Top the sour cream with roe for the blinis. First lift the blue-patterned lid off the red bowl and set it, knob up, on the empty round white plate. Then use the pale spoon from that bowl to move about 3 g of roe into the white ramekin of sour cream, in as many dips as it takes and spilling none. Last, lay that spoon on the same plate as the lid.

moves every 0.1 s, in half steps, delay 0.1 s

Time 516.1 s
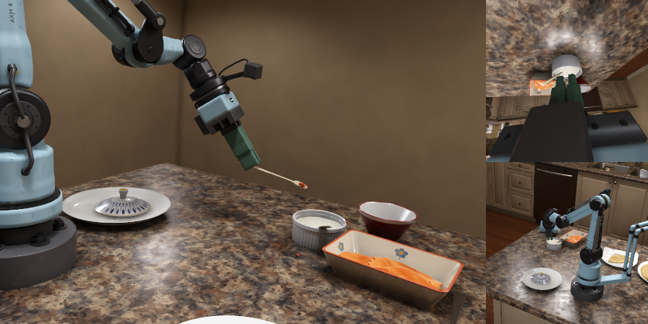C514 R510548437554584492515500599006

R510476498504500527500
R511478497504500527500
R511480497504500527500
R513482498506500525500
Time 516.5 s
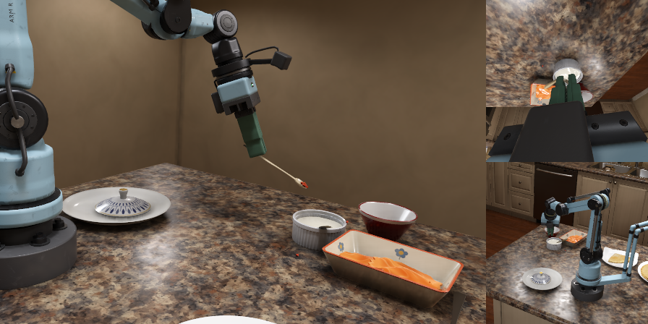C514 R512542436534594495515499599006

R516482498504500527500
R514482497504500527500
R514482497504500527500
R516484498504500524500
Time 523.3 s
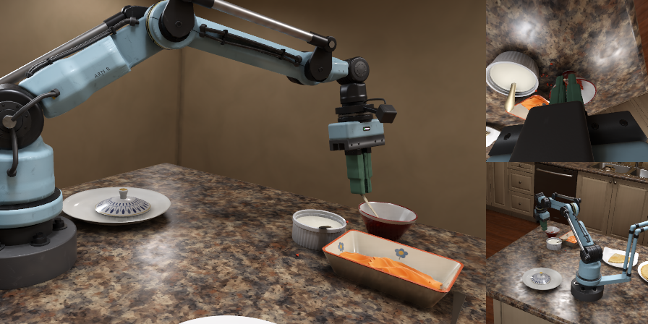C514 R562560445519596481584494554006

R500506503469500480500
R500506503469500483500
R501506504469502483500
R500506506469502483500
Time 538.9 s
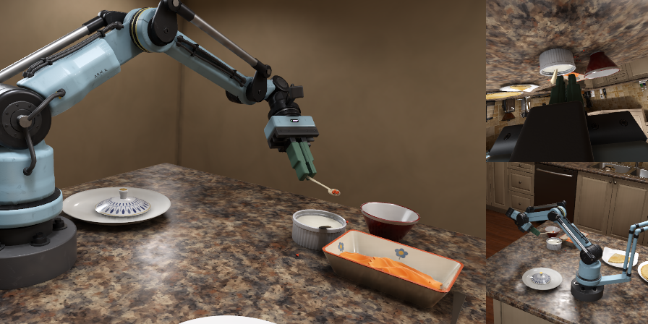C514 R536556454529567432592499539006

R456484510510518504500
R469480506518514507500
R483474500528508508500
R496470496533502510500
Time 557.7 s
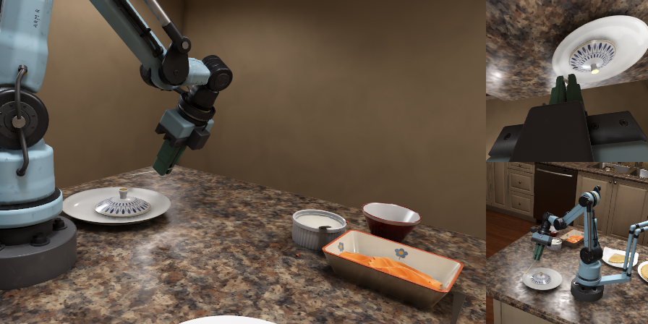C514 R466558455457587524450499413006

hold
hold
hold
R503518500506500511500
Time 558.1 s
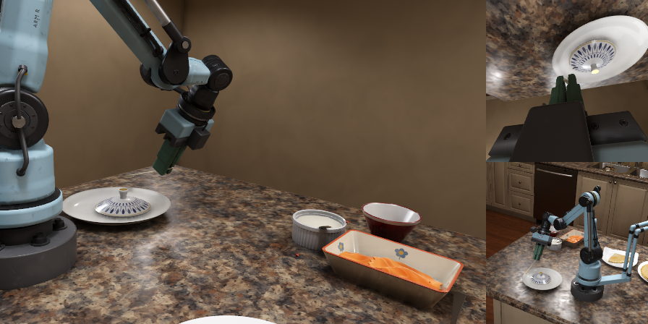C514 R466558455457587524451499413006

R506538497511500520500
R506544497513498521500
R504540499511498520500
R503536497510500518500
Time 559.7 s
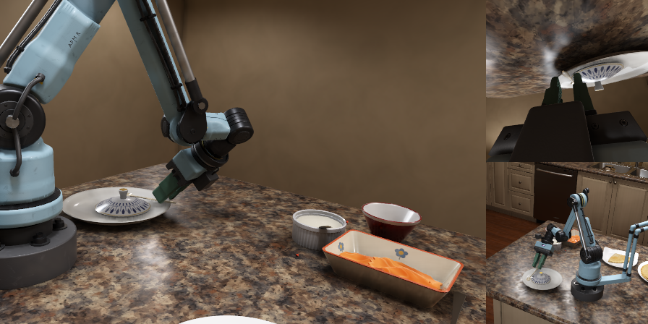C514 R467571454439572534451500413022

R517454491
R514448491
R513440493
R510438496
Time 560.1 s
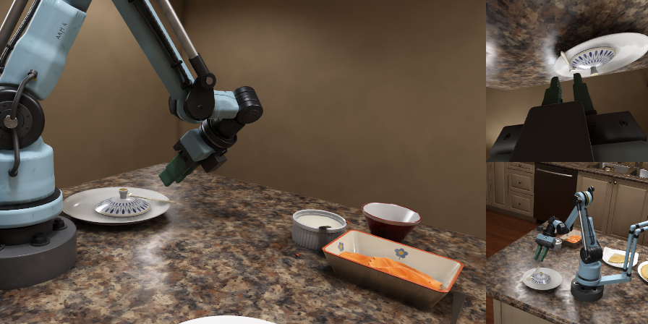C514 R471560452439572534451500413022

R506460497
R501486499
hold
hold
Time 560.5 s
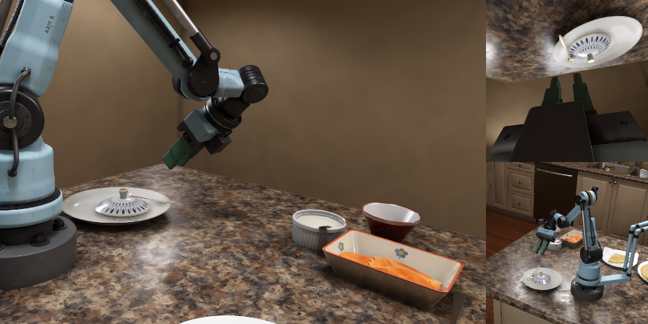C514 R472553452439572534451500413022

hold
hold
hold
R524504481497490489500
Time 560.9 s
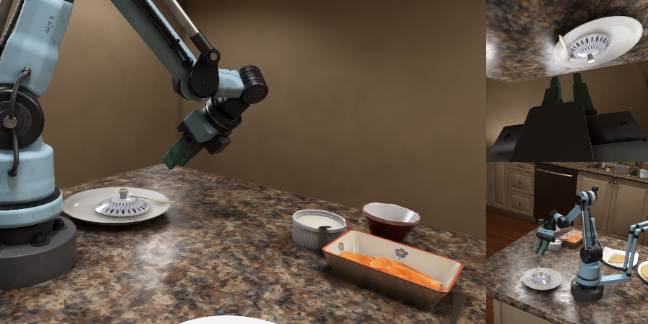C514 R472553452439572534451500413022

R551508463497478477497
R562508454498474473500
R562508454497474472500
R562508457496474473500
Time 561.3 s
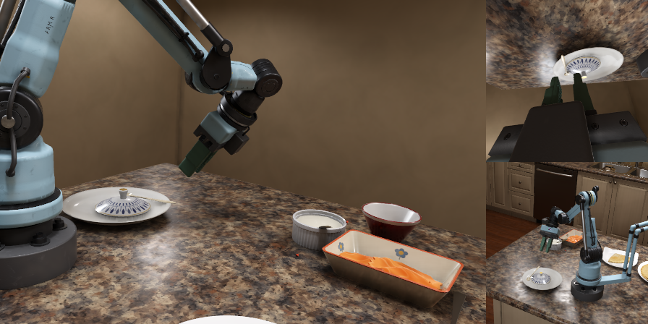C514 R482555444447581524465505406020

R562508457496476473500
R562508457497476472500
R562508457497474472500
R562508457497474472500
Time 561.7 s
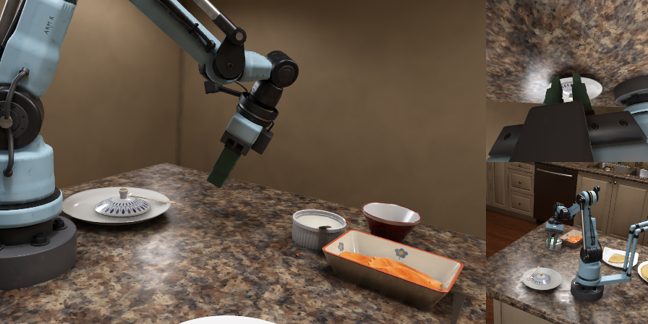C514 R495556435461591513485508401019

R562508457495474470497
R565506457495474470497
R563506458496476473500
R562510460496476473500
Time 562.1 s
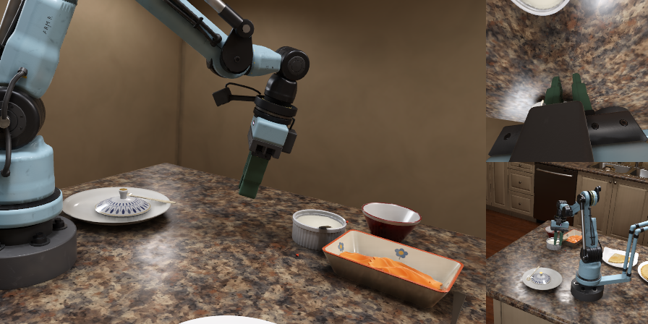C514 R509558425479598505506506400017

R562512460497474472500
R559522463498478476500
R556536466498484482500
R549554470498492490500
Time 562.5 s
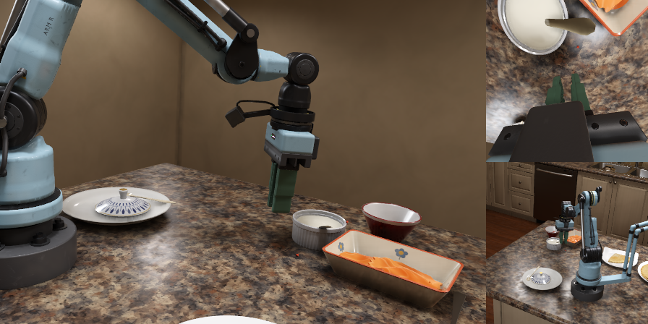C514 R522562417497600501523501403016

R541562476
R524540487
R508514494
hold
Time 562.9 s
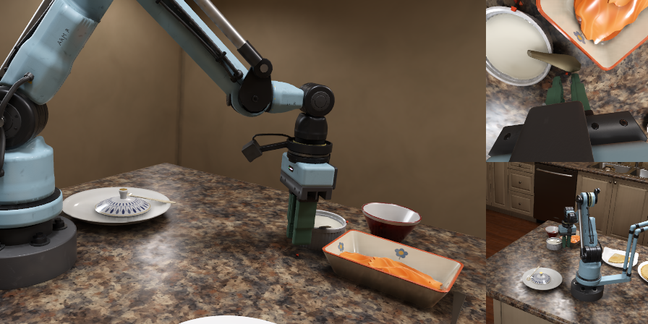C514 R529572412500600500525500403016

hold
hold
hold
hold
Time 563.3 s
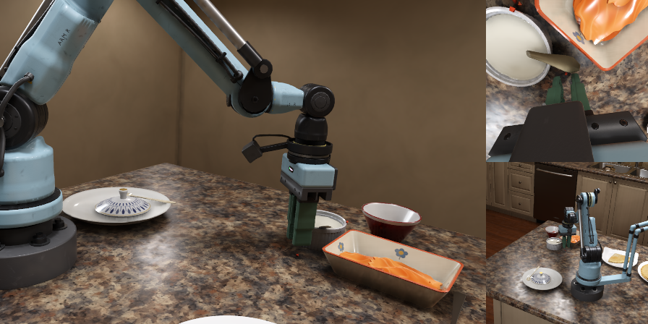C514 R529572412500600500525500403016

hold
hold
R501520501
R503538503
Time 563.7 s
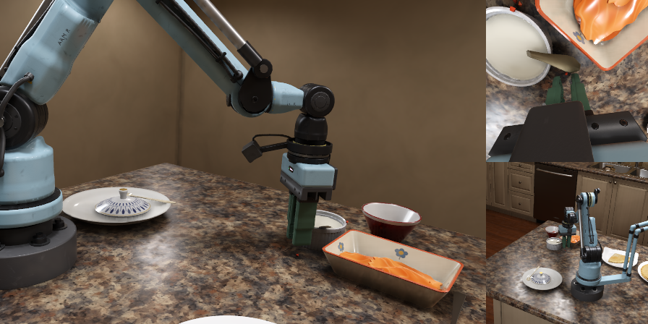C514 R529572412500600500525500403016

R503534503
R501520501
R500510500
hold
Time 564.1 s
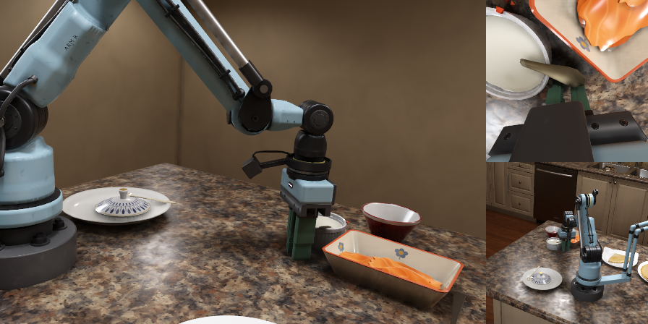C514 R530578413500600500525500403016

hold
R500500500500500500490
hold
hold
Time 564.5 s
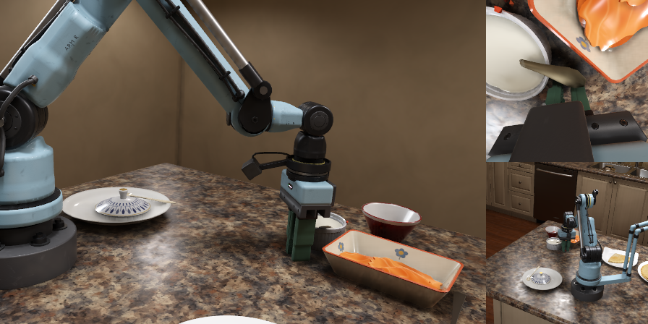C514 R530579413500600500525500403016

hold
hold
hold
hold
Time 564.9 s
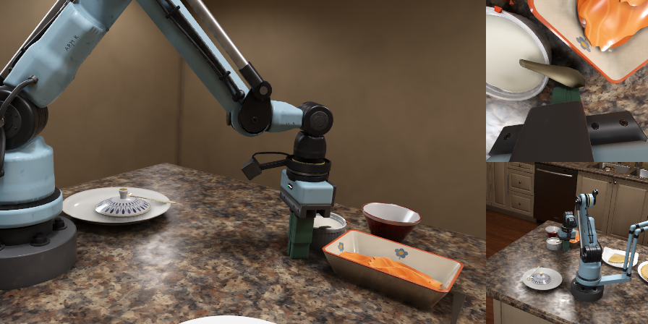C514 R530579413500600500525500403003

hold
hold
hold
hold
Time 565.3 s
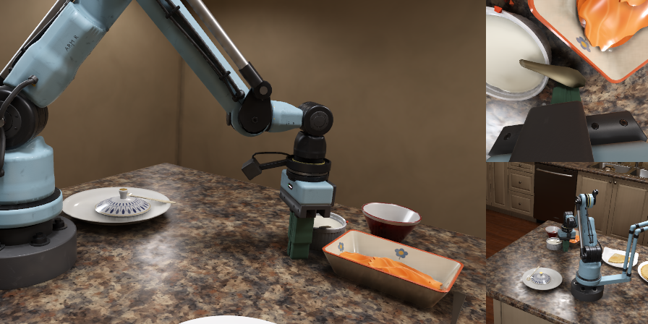C514 R530579413500600500525500403003

R500492500
R500484500
R500474500
R500464500
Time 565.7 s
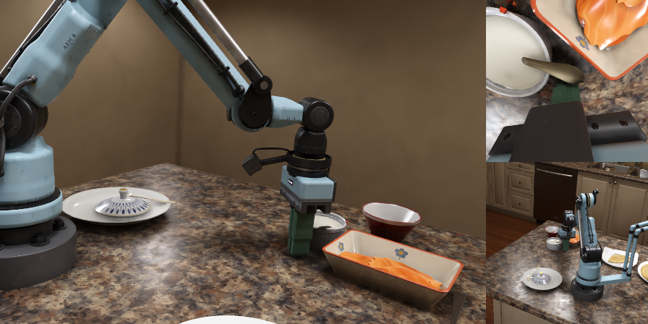C514 R530576413500600500525500403003

R500458500
R500458500
R500474500
hold
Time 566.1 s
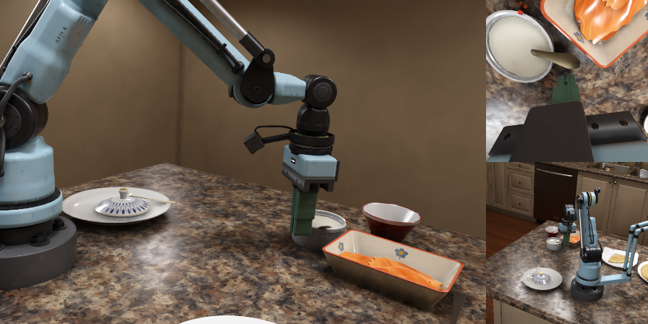C514 R530568413500600500525500403003

hold
R500500500
hold
hold
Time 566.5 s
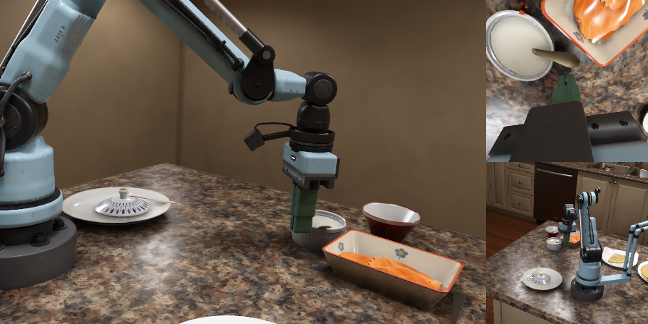C514 R530567413500600500525500403003

hold
R500494500
R504464501
R514436508
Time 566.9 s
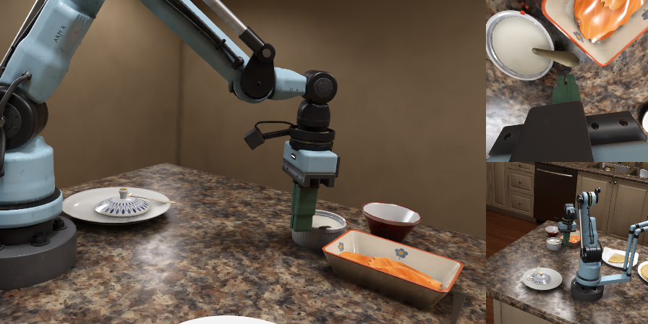C514 R530566413500600500525500403003

R543448522500500494500
R574476536503500489500
R588494544504500487500
R591500547503500489500
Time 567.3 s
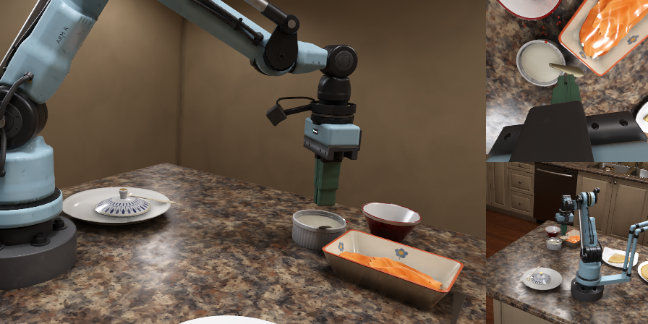C514 R541557418505600501525500403003

R592502546503500489500
R592504546504500487500
R588510544504500487500
R575520537503500489500
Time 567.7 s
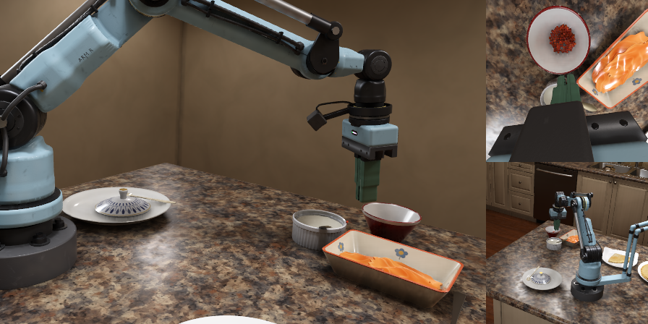C514 R561557428513599503525500403003

R547540524
R518552510
R504536501
hold
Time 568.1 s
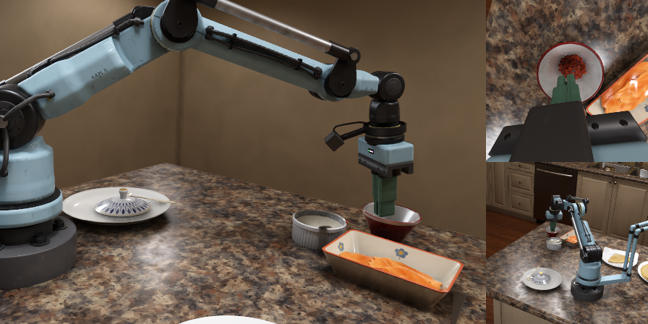C514 R569566433516599504525500403003

hold
hold
hold
R500500500500500500513
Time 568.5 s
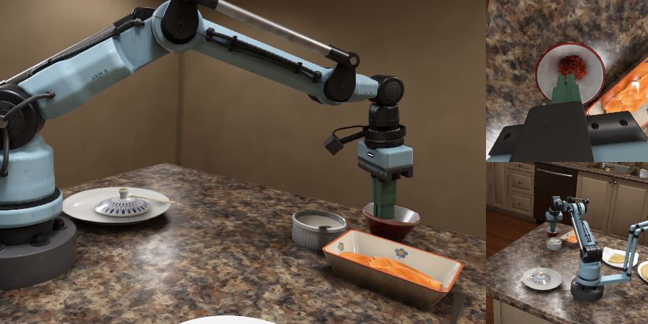C514 R569566432516599504525500403003

hold
hold
hold
hold
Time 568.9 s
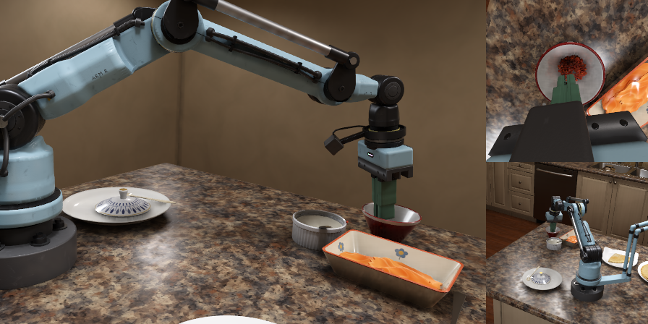C514 R569566432516599504525500403010

hold
hold
hold
hold
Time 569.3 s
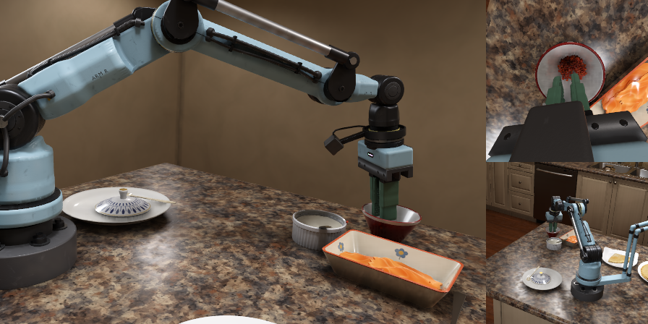C514 R569566432516599504525500403016

hold
hold
hold
hold
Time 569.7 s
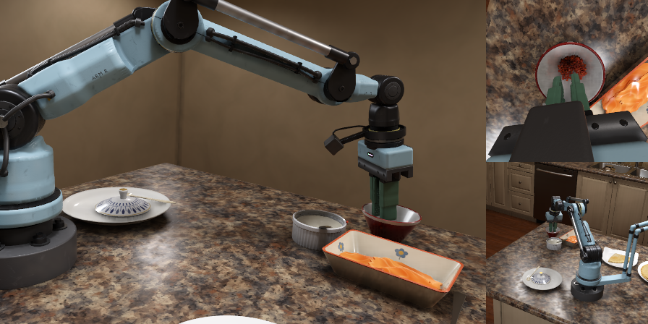C514 R569566432516599504525500403016

hold
hold
hold
hold
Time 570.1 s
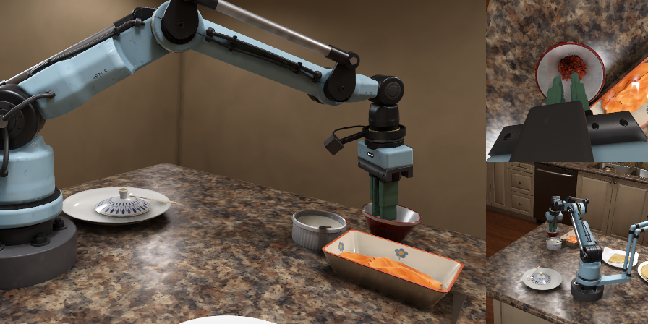C514 R569566432516599504525500403016

hold
hold
hold
hold
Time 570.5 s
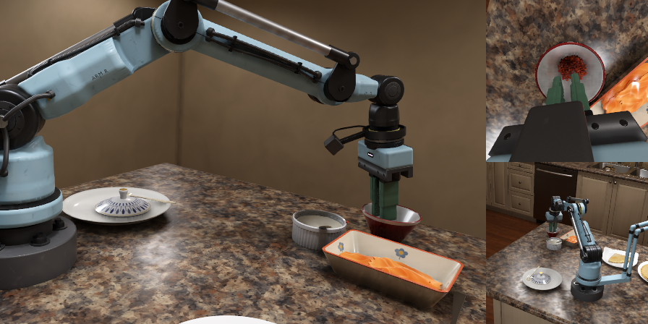C514 R569566432516599504525500403016

hold
hold
hold
hold
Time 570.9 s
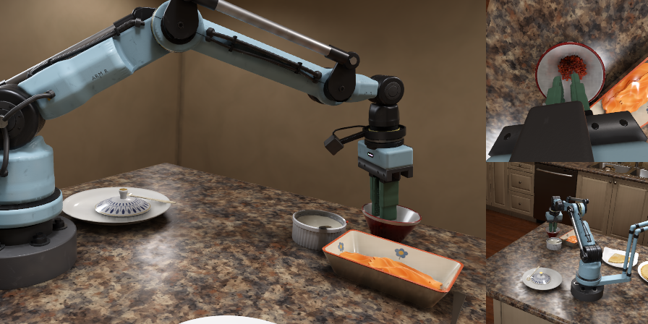C514 R569566432516599504525500403016

hold
hold
hold
hold
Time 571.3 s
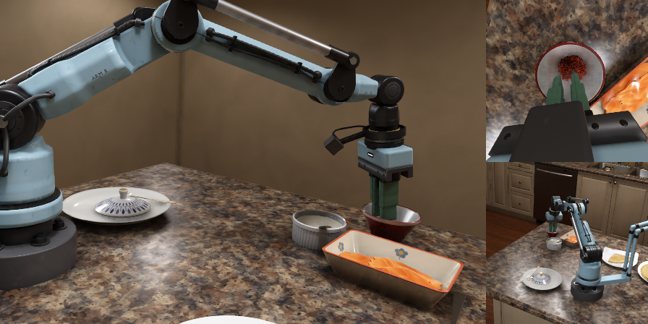C514 R569566432516599504525500403016

hold
hold
hold
hold
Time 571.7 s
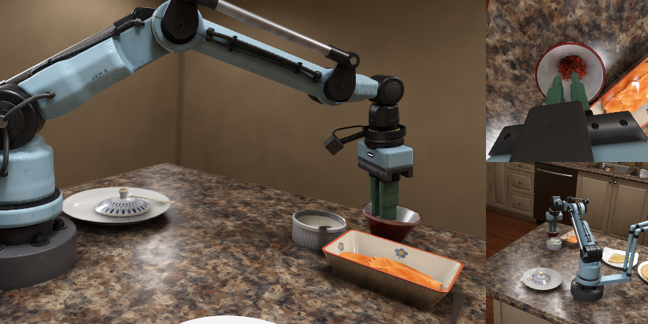C514 R569566432516599504525500403016

hold
hold
hold
hold
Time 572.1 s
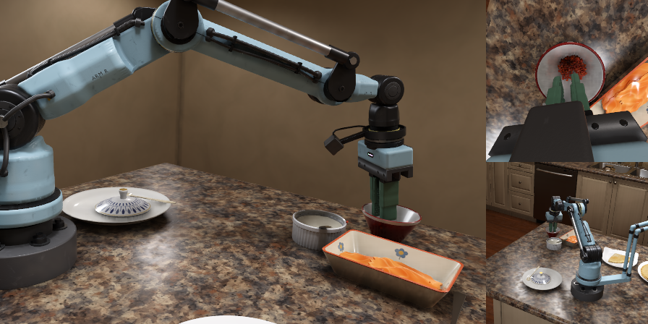C514 R569566432516599504525500403016

hold
hold
hold
hold
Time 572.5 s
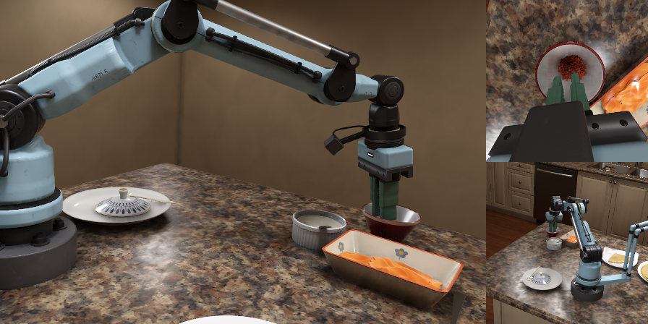C514 R569566432516599504525500403016

hold
hold
hold
hold
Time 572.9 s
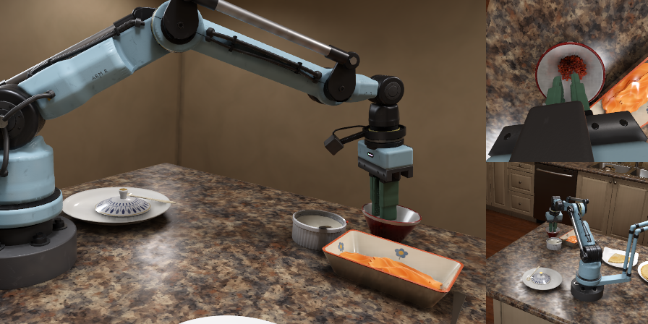C514 R569566432516599504525500403016

R497474503
R496452504499496499500
R492460506491486497500
R490482507483476495503
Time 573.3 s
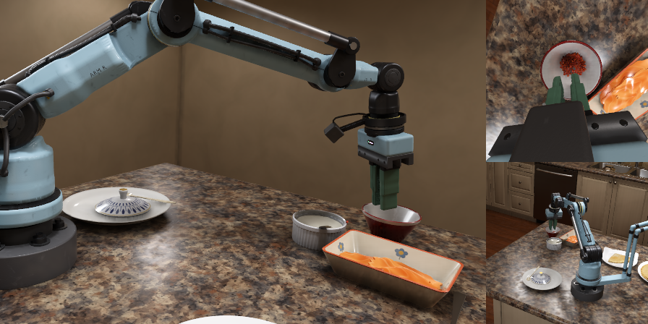C514 R569560433517598503528499404016

R486494509477470495500
R486498509477470495505
R486500511479470496500
R486500511479470496500
